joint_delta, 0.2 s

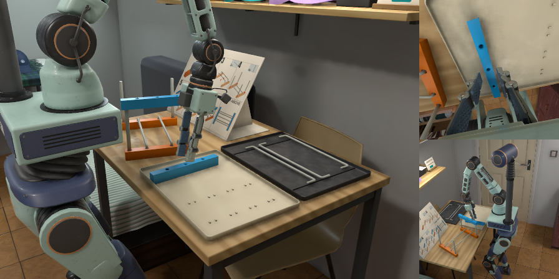R joints 1 34 -5 132 3 29 -9, 304 -36 71, -26 0 -97, 1 -100 0, 36. Torso joints 397. Base. Camera -189 -873 498, 52 77 -37, 83 -56 0

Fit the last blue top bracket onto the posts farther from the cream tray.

R501518502497501484500500 B500500500
